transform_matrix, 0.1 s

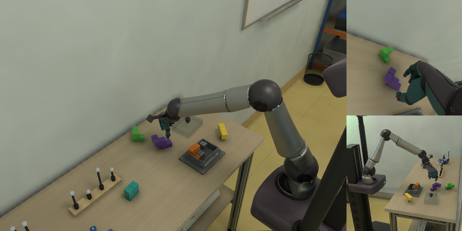R 609 143 106, -2 0 -100, 91 -42 -1, 30, tips 15 16 124, 15 78 125, 6 44 74, -10 40 66, -21 39 60. Base. Camera -112 839 1008, 54 -56 -63, -72 -69 -1
matrix: 0.423 0.906 -0.017 0.609 0.906 -0.424 -0.003 0.143 -0.010 -0.014 -1.000 0.106; gripper: 0.030; thumb: 0.015 0.016 0.124; index: 0.015 0.078 0.125; middle: 0.006 0.044 0.074; ring: -0.010 0.040 0.066; little: -0.021 0.039 0.060
base: 0.000 0.000 0.000

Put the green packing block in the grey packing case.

matrix: 0.001 1.000 -0.003 0.659 1.000 -0.001 0.001 0.162 0.001 -0.003 -1.000 0.106; gripper: 0.032; thumb: 0.015 0.014 0.124; index: 0.015 0.079 0.125; ring: -0.010 0.040 0.067; little: -0.020 0.039 0.059
